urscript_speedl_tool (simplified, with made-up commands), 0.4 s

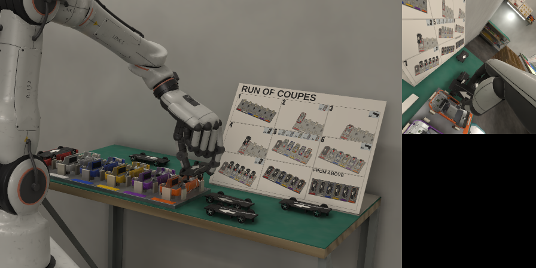R 14 415 1541, 3 100 0, 91 -2 -42, 26, tips 21 34 177, 22 99 178, 9 64 89, -15 61 79, -31 60 72. Base. Camera 497, 1 21 98, 100 -5 0

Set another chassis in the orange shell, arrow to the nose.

speedl(in_tool([0.031, -0.105, 0.020, -0.02, 0.00, 0.17]), a=5)
rq_move(235)
set_thumb([0.000, 0.000, 0.000])
set_index([0.000, 0.000, 0.000])
set_middle([0.000, 0.000, 0.000])
set_ring([0.000, 0.000, 0.000])
set_little([0.000, 0.000, 0.000])
set_base([0.000, 0.000, 0.000])
